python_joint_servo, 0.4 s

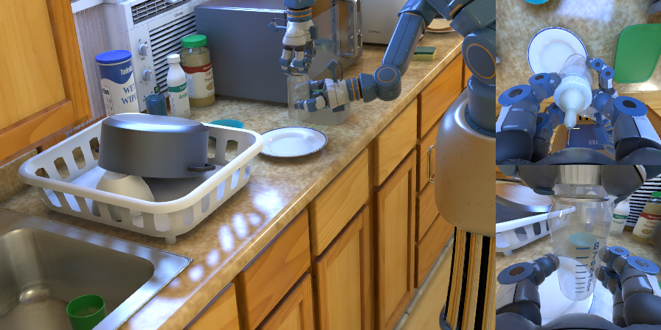R joints 32 78 35 117 -29 -61 34, 552 16 112, 87 47 -14, 47 -88 0, 47, tips 0 -36 116, 15 34 117, -15 34 117. L joints -29 52 -17 76 -7 59 112, 549 16 205, 0 0 -100, 1 -100 0, 24, tips 0 23 114, 26 -28 116, -17 -18 115. Torso joints 341. Camera -271 1563 771, 49 -76 -43, -86 -51 -8
right.servo_j([0.554, 1.368, 0.615, 2.045, -0.503, -1.073, 0.591])
right.gripper.move(0.047)
right.move_thumb(0.000, -0.036, 0.116)
right.move_index(0.015, 0.034, 0.117)
right.move_middle(-0.015, 0.034, 0.117)
left.servo_j([-0.511, 0.911, -0.301, 1.331, -0.116, 1.032, 1.952])
left.gripper.move(0.024)
left.move_thumb(0.000, 0.023, 0.114)
left.move_index(0.026, -0.028, 0.116)
left.move_middle(-0.017, -0.018, 0.115)
torso.move(0.341)

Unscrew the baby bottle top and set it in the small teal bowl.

right.servo_j([0.553, 1.373, 0.612, 2.039, -0.502, -1.070, 0.593])
right.gripper.move(0.033)
right.move_thumb(0.000, -0.013, 0.107)
right.move_index(0.014, 0.014, 0.109)
right.move_middle(-0.017, 0.014, 0.109)
left.servo_j([-0.583, 0.948, -0.426, 1.291, 0.007, 1.056, 2.401])
left.gripper.move(0.009)
left.move_thumb(0.002, 0.006, 0.104)
left.move_index(-0.003, -0.006, 0.102)
left.move_middle(0.002, -0.010, 0.108)
